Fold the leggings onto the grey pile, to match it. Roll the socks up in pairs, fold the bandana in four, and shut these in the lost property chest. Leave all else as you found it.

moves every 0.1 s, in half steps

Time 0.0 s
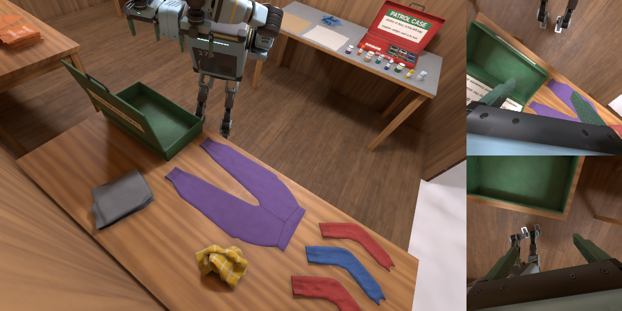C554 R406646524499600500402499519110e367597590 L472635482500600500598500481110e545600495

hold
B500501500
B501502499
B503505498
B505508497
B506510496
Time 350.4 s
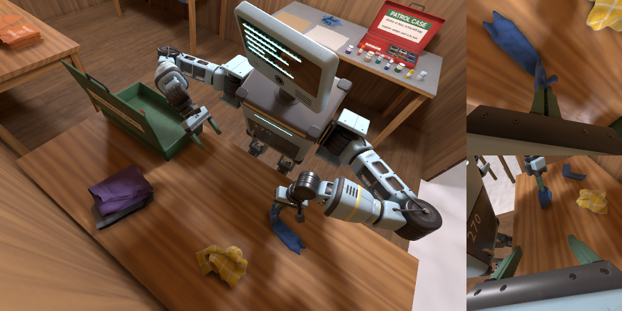C554 R494676394563564457441503419091e438651491 L563706339485599504403485519004e645643309

L452548513497500492500
L454548514498500493500
L454546511498500493500
L455546510498500493500
L455546510498500493500
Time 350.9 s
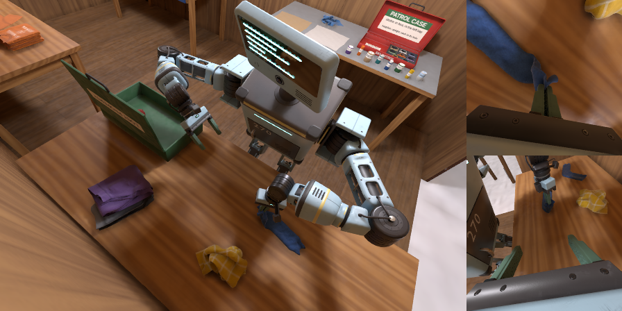C554 R494676394563564457441503419091e438651491 L551719342493600502402492519004e623647305

L455544513497500494500e425516501
L457544511497500494500e427516505
L457544511498500493500
L457542511498500493500
L461538510497500494500
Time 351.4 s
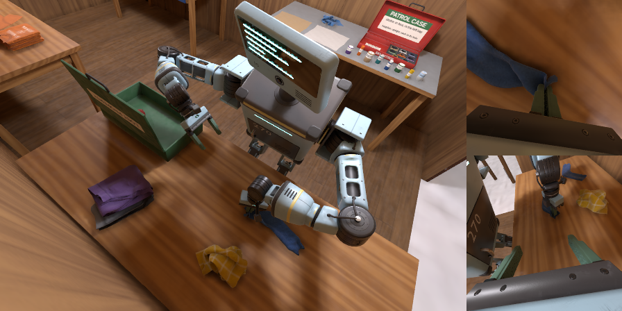C554 R494676394563564457441503419091e438651491 L539730345499600501402499519004e604653306

L476524505
L492508503
L500500500500500500500
hold
hold
L497500494500496500500
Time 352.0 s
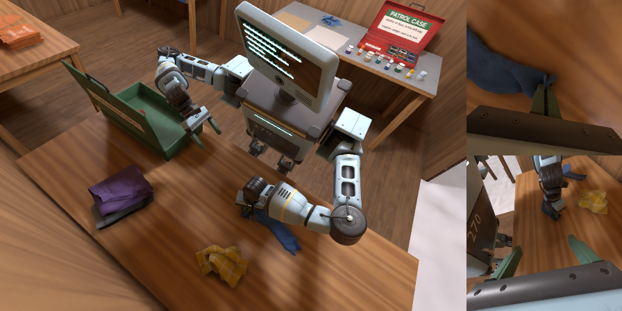C554 R494676394563564457441503419091e438651491 L537732346500600500402500519004e599655307

L495500490501490499500
L494502489501488499500
L493502488499490499500
L493502488499490499500
L493500488500490500500
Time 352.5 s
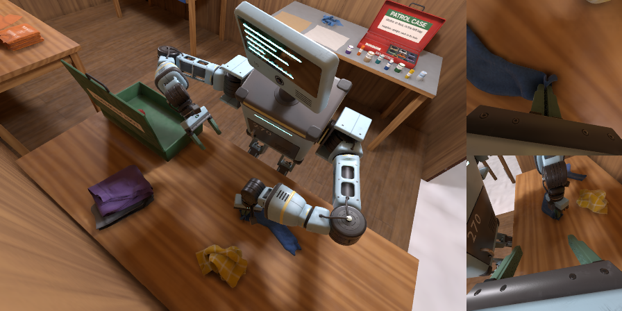C554 R494676394563564457441503419091e438651491 L535733343501600500401501510004e599655307

L494502489500490500500
L493502490500490500500
hold
hold
L500500500500498500500
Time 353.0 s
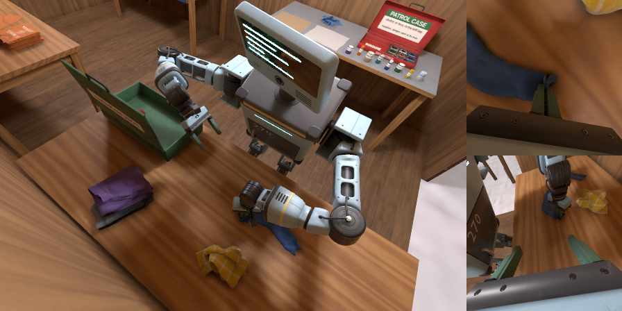C554 R494676394563564457441503419091e438651491 L534733341501600500400501504004e599656307

hold
hold
L499502499500500500510
L497504500500502500508
L494504500
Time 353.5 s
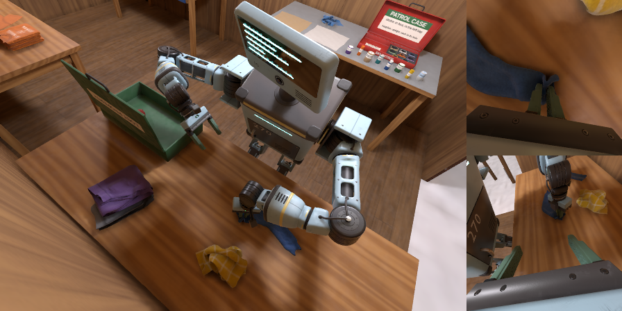C554 R494676394563564457441503419091e438651491 L533733341500600500400500503012e599656307

L494502500499500501510
L492502500
L489502500500500500520
L486500500
L486500500500500500510
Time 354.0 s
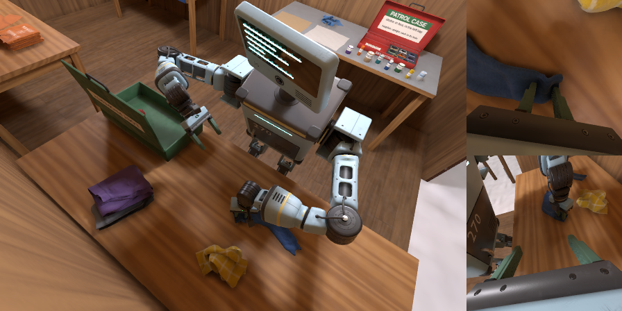C554 R494676394563564457441503419091e438651491 L531734341500600500400500504032e596657308

L489500500
L492498500
L494490500e493488502
L497480500
L500466500
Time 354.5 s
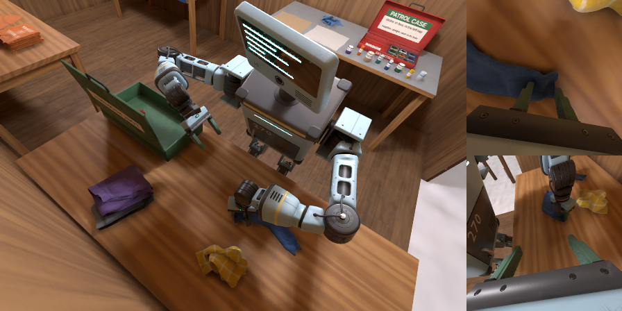C554 R494676394563564457441503419091e438651491 L529732341500600500400500504042e595655308

L501454499
L500442500
L500440500
L499462501
L500488500
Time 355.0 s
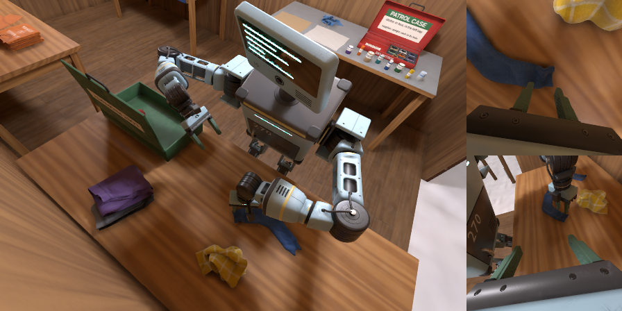C554 R494676394563564457441503419091e438651491 L529719341500600500400500504042e596648308

L500500500
hold
L503498497
L512484481
L521470462500502500500
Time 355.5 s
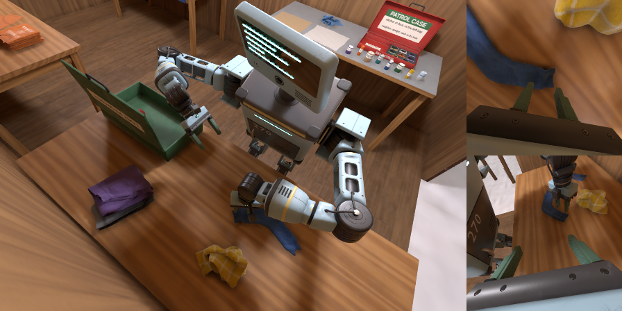C554 R494676394563564457441503419091e438651491 L530716338500600500400500504042e598648307

L527464454500504500500
L528464452500504500500
L527466451500504500500e546478494
L525472447
L526478445501504499500
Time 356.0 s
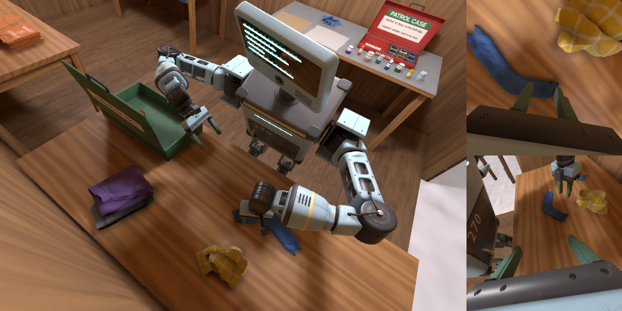C554 R494676394563564457441503419091e438651491 L538708325500600500400500507042e610643305

L526484445
L524490443497504500500
L523494440494504500500
L525494435494504500500
L523494434494504500500
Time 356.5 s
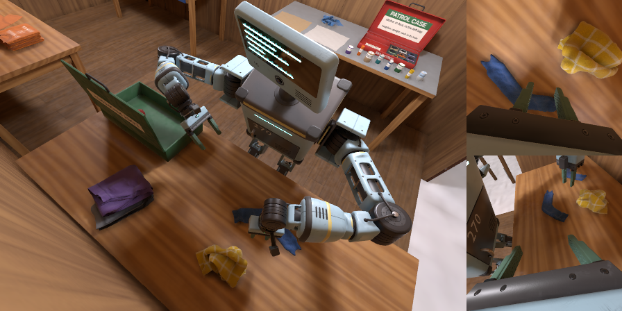C554 R494676394563564457441503419091e438651491 L545705309500600497401500511042e620643305

L523496431494504500500
L522496430494504500500
L523498428494504503500e526496502
L522498430494504503500
L520496429494504500500
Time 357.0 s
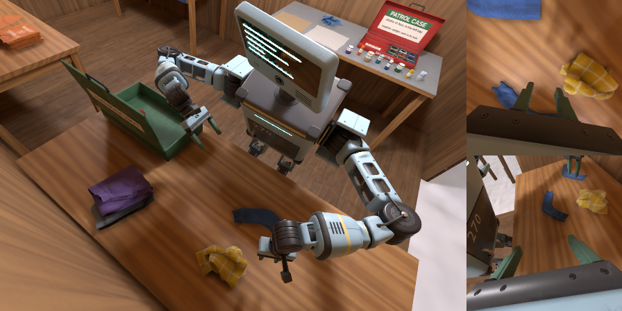C554 R494676394563564457441503419091e438651491 L551704290498600493401499515042e627642305

L520496429494504500500
L519498430494504500500
L519500430493502502500
L517500431493504502500
L518500434494504500500
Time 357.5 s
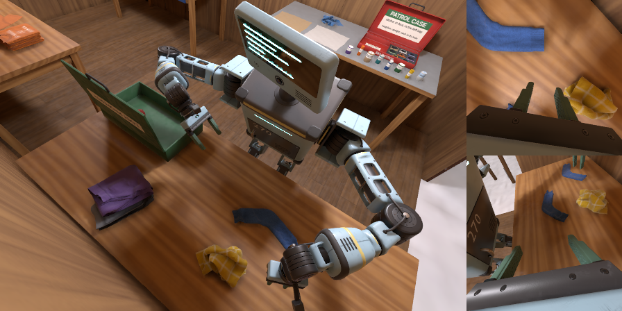C554 R494676394563564457441503419091e438651491 L556704271497599488402499518042e629644305

L516502439
L515508443500502500500
L515516443
L515522443500502500500
L514528444500504500500
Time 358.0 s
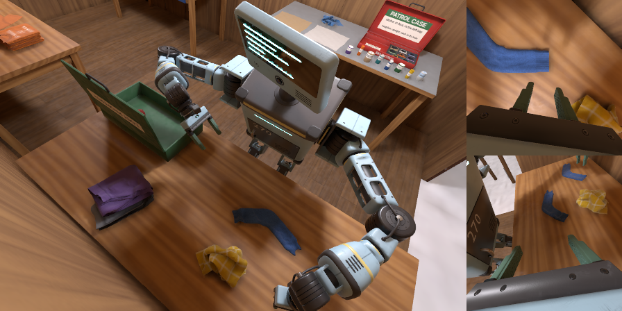C554 R494676394563564457441503419091e438651491 L560708256497599488402500520042e626647305

L512532446
L514536447500502500500
L511532453
L508520471499502499500
hold
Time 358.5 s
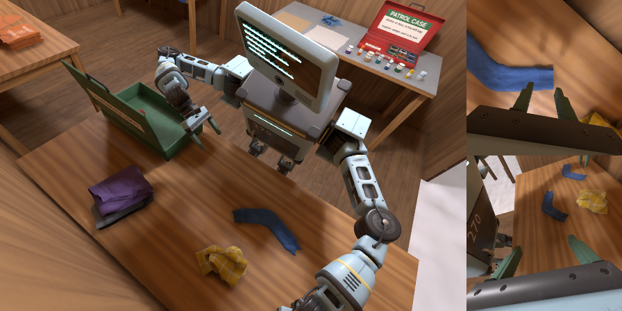C554 R494676394563564457441503419091e438651491 L563715245497599488403500523042e620652304

L501500499
hold
hold
L500528503504498498500
L503556506507494498500
L503562506507494498500
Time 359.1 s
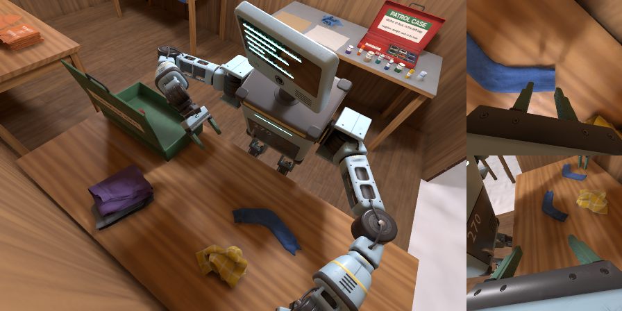C554 R494676394563564457441503419091e438651491 L563721245498600491402500521042e618655304

L502550504506496500500
L500538503
L501532501501498499500
L500526500
L500522500500500500500
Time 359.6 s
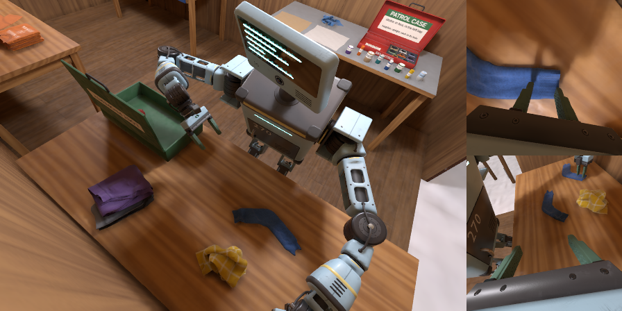C554 R494676394563564457441503419091e438651491 L564731246499600493402500518042e615660305

L500516500
L500510500
hold
hold
hold
L500502500
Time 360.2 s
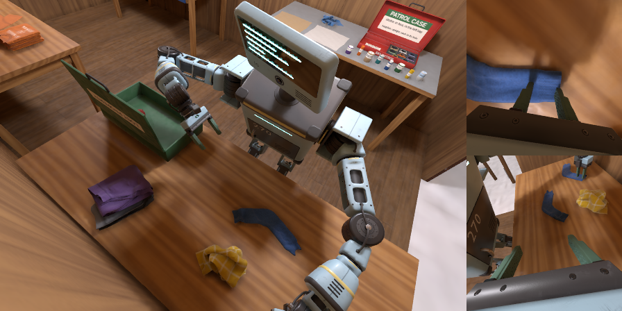C554 R494676394563564457441503419091e438651491 L563733246499600493402500519042e615661305

L500504500
L500506500
L500506500
L500508500500500500497
L499508499500500500509
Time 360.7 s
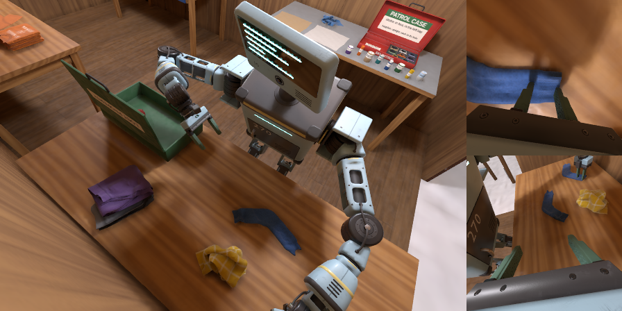C554 R494676394563564457441503419091e438651491 L563735246499600493402500519039e614662305

L500508500
hold
hold
hold
L501508499501500499492
hold
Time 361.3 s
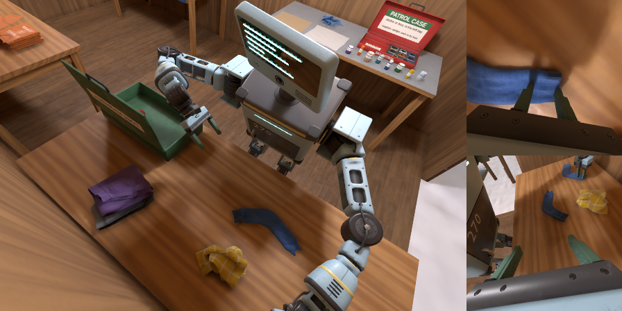C554 R494676395563564457441503419091e438651491 L563735246498600494402500519034e614662305

hold
L501508501499500499497
hold
hold
L501508501501500499494
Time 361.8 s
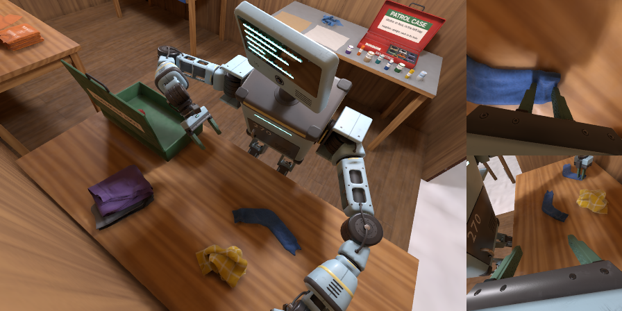C554 R494676395563564457441503419091e438651491 L563735246498600493402500519030e614662305

hold
hold
hold
L503508500500500500492
hold
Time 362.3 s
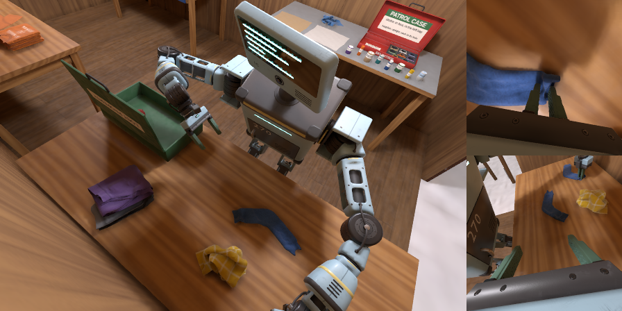C554 R494676395563564457441503419091e438651491 L563735246498600494402499519017e614662305

L503508500500500497497
L503508500500500497500
L501508501501500499495
L501508501500500500500
L501508501500500500497
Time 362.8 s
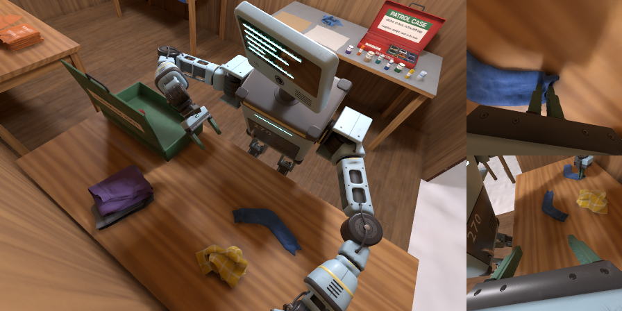C554 R494676394563564457441503419091e438651491 L563735246498600493402499519006e614662305

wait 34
L503510500
hold
L501508501
hold
hold
hold
hold
hold
hold
hold
hold
hold
hold
hold
hold
hold
hold
hold
L503510500
hold
hold
L501508501
L501506501
L503502500
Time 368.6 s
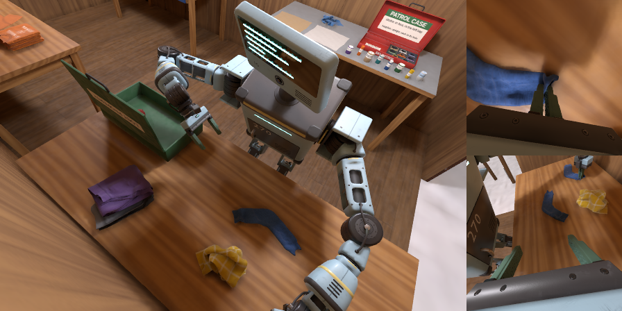C554 R494676394563564457441503419091e438651491 L563735246498600493402499519006e614662305

L503496500
L503484500503500500500
L506468500506500503495
L513450501507500504500
L517436499509500505500
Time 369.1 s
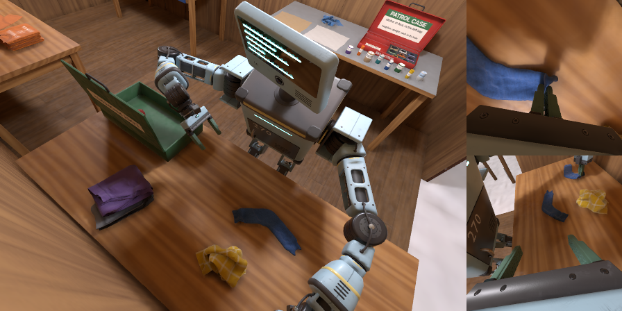C554 R494676394563564457441503419091e438651491 L565728246497600497402497519004e617659305

L518432501507502504500
L517434502507502504500
L516438504506500505500
L517440502504500507500
L517442505503500508500
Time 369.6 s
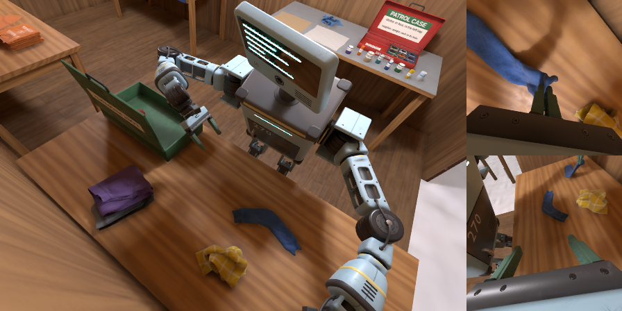C554 R494676394563564457441503419091e438651491 L570711246492600502402491519004e623652304

L519442506503500508500
L519442506503500508500
L519442506503500508500
L519444509503500508500
L519444512503500508500
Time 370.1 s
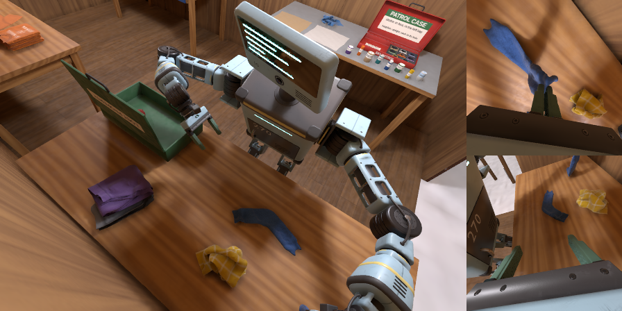C554 R494676394563564457441503419091e438651491 L575695248484599504403483519004e632646306

L517444514503500508500
L517446514503500508500
L516450515502500507500
L515450516502500507500
L511452521503500508500
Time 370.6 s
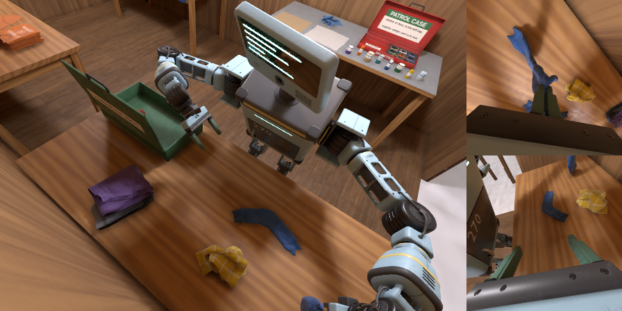C554 R494676394563564457441503419091e438651491 L579681252477597506405476519004e640642308

L511452524503500508500
L509450528502500507500e527482512
L508450529502500507500e527482512
L505450532502500507500e527486512
L505456532503500506500
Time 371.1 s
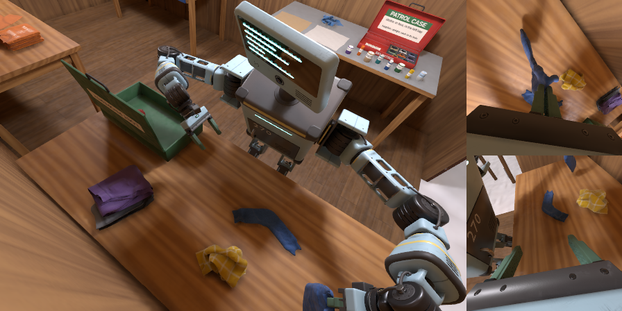C554 R494676394563564457441503419091e438651491 L581667260470595507407469518004e647639310

L503472520
hold
hold
L500500500
hold
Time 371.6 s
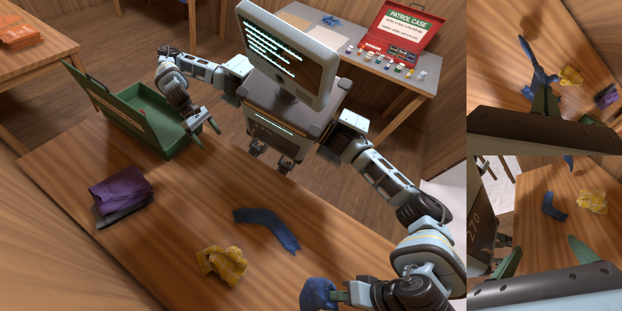C554 R494676394563564457441503419091e438650492 L582664263469595508407468518004e648638311

hold
L501480517500500506500
L503464532500500508500
L506464541500500508500
L507478542502500507500
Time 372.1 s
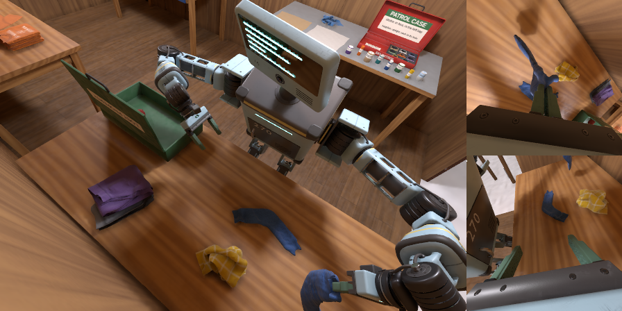C554 R494676394563564457441503419091e438650492 L583658268465593508408464518004e653637313

L510490545503500506500
L510494548
L510496553503500503500
L512498558
L513498559500500503500
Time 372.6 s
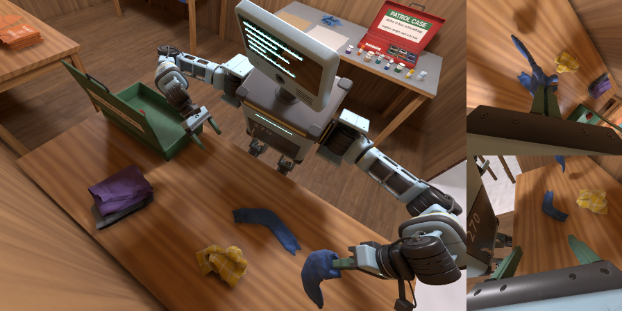C554 R494676394563564457441503419091e438650492 L585657282462592509409461517004e662640318

L515496560
L515498563501500501500
L514498565503500503500
L514498565
L513498562
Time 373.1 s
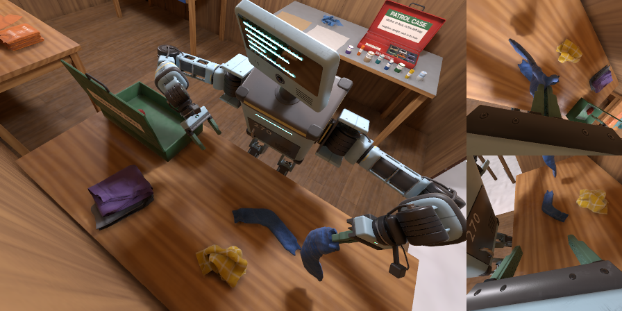C554 R494676394563564457441503419091e438650492 L589656299460591509410459517004e672642324

L512498560501500501500
L510498556502500504500
L509498552
L507498545
L506500541
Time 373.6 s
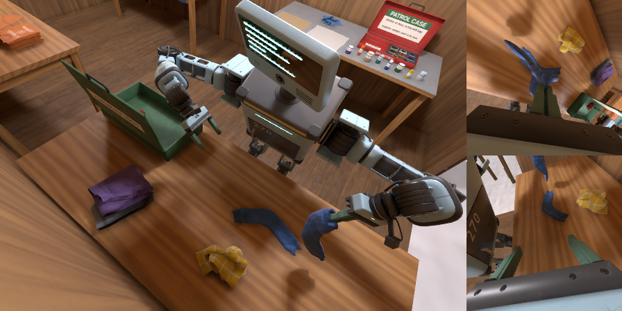C554 R494676394563564457441503419091e438650492 L591656313459591509411458517004e678644329

L504502537
L504504534
L505504532
L505506530
L504508528
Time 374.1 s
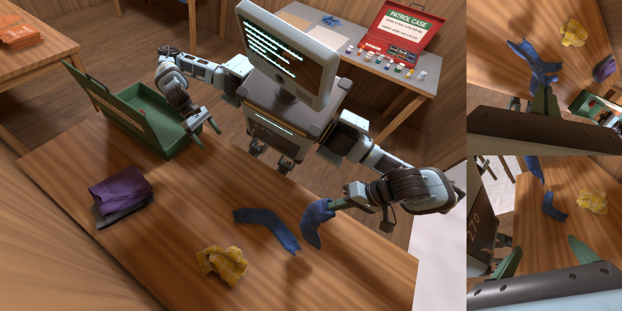C554 R494676394563564457441503419091e438650492 L593657323459591509411458516004e681645332

L502508527501502501500
L501506523
L500504514
hold
hold
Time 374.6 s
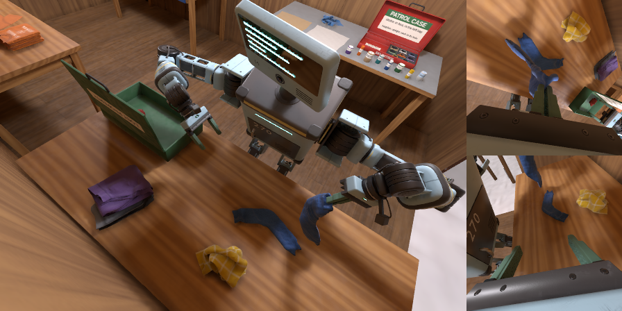C554 R494676394563564457441503419091e438650492 L593659327458590510411457517004e682646334

hold
hold
hold
hold
hold
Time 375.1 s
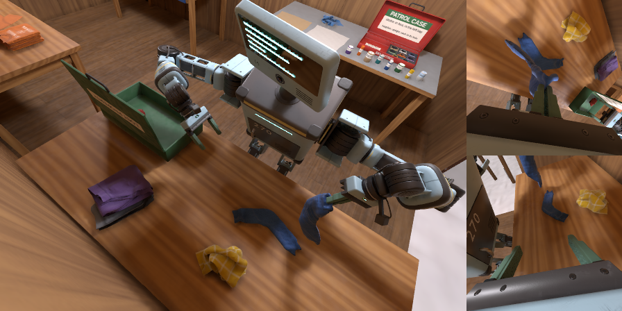C554 R494676394563564457441503419091e438650492 L593659327458590510411457517004e682646334

hold
hold
hold
hold
hold
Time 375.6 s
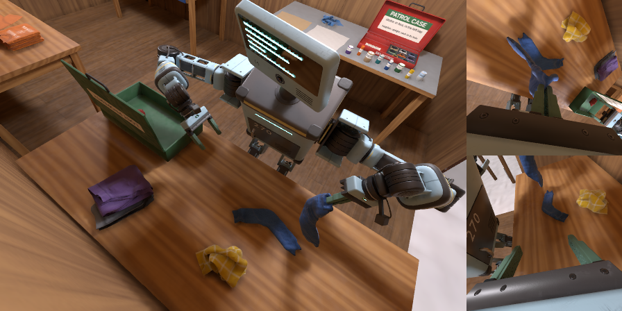C554 R494676394563564457441503419091e438650492 L593659327458590510411457517004e682646334

hold
hold
hold
hold
hold
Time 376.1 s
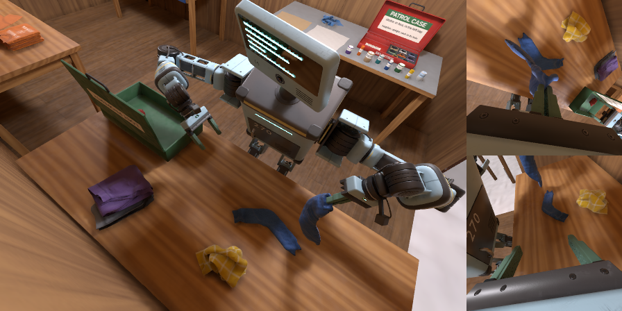C554 R494676394563564457441503419091e438650492 L593659327458590510411457517004e682646334

hold
hold
L500500500500510500500
L499500501500522500500
L497500503500528500500
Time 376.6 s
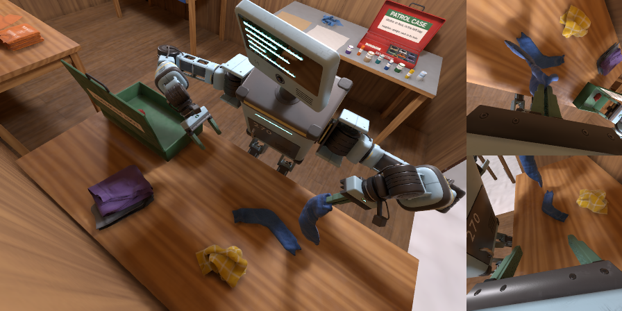C554 R494676394563564457441503419091e438650492 L593659327460590515413457526004e682646333

L499502504500528500500
L499502504500526500500
L499500504500526500500
L500500503500528500500
L500502503500528500500
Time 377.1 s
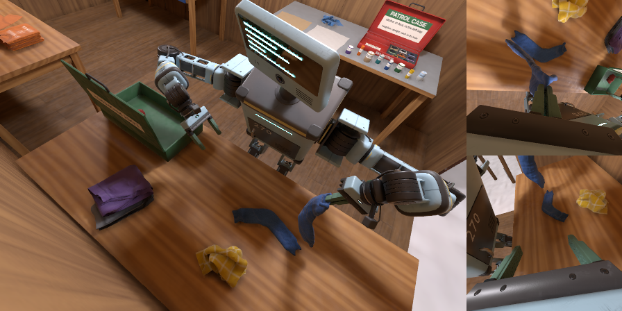C554 R494676394563564457441503419091e438650492 L593659328465590524423457547004e679645330

L500502503500528500500
L500500503500526500500
L500500503499526499500
L500500503499526499500
L499500501500516500500
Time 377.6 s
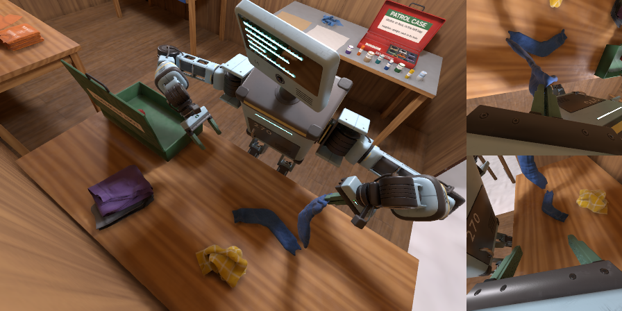C554 R494676394563564457441503419091e438650492 L592659329472591531436458564004e675644327

hold
hold
hold
hold
hold
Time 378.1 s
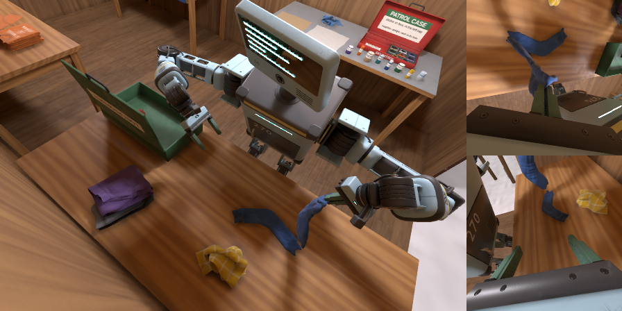C554 R494676394563564457441503419091e438650492 L592659329472591531436458565004e675644326

hold
hold
hold
hold
hold
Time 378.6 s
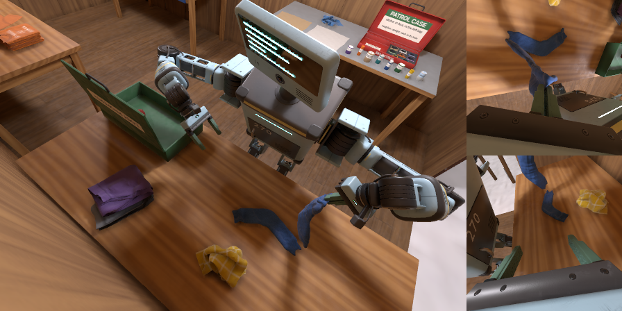C554 R494676394563564457441503419091e438650492 L592659329472591531436458565004e675644326

hold
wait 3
L497508494500502500500
L494516486
L492522485
L493526488
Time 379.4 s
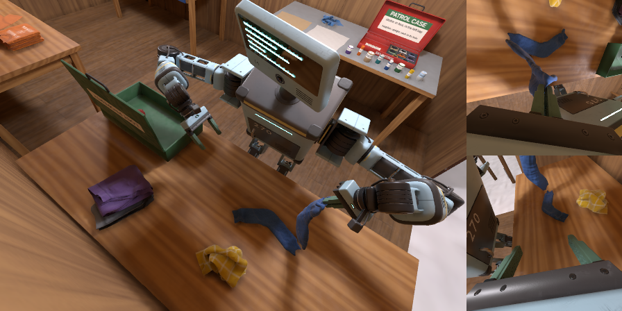C554 R494676394563564457441503419091e438650492 L591662327472591532437458565004e674645326

L493530493497496497500
L490534499496494496500
L486540503494494495500
L482546508494492495500
L479548511494492495500
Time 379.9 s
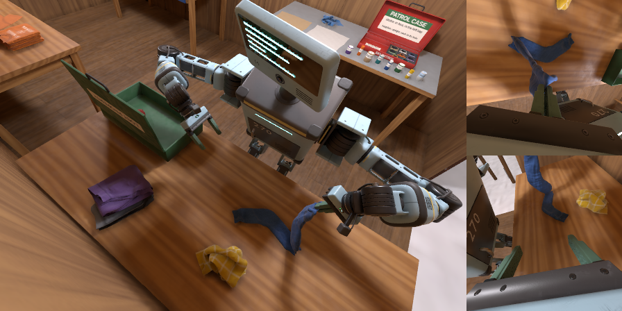C554 R494676394563564457441503419091e438650492 L588672327475593527432463563004e674646325

L478548509494492495500
L475546509494490495500e485498486
L472544509494488495500
L468544511493486493500
L464546513494486492500
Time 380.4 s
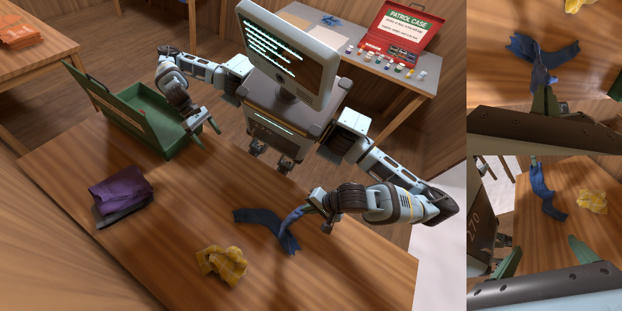C554 R494676394563564457441503419091e438650492 L581684329478595520424470557004e669647321

L458546513494486492500
L455546513496486493500
L455546513494486492500
L455544513493486493500e441504469
L454544514493486493500e437500471
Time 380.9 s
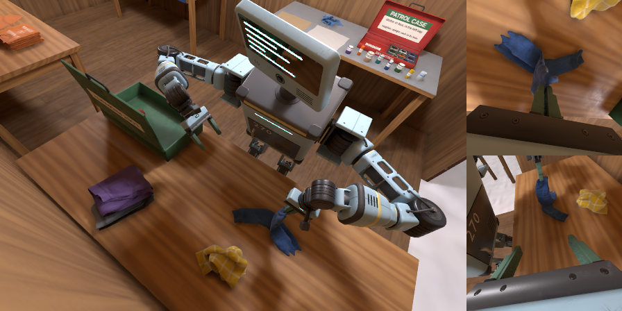C554 R494676394563564457441503419091e438650492 L569697333483598512415479548004e654649312

L454542514493486493500
L454542511494486492500
L458544510496486493500
L459542511497486494500
L459540511497484494500
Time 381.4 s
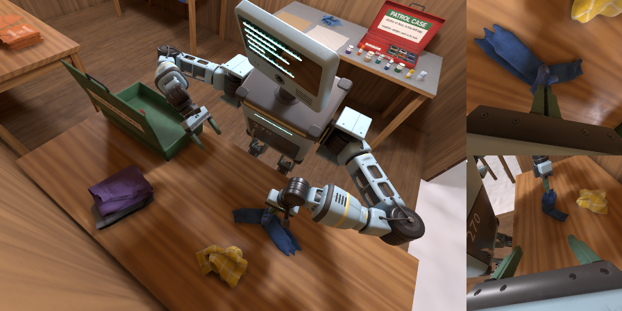C554 R494676394563564457441503419091e438651491 L557708336488599506408487537004e636651306

L461538510497484494500
L461538510497484494500
L461538510498484493500
L461538510498484493500
L462538508497484494500
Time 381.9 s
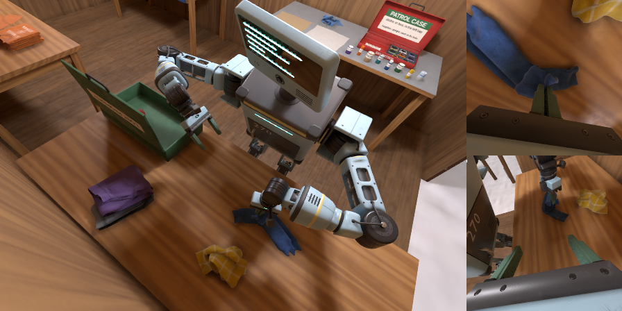C554 R494676394563564457441503419091e438650491 L546719338494600503403493523004e619657305

L462538508498486496500e446514505
L462536508498486496500
L462536508497484494500
L462536508497484494500
L463532507497486494500
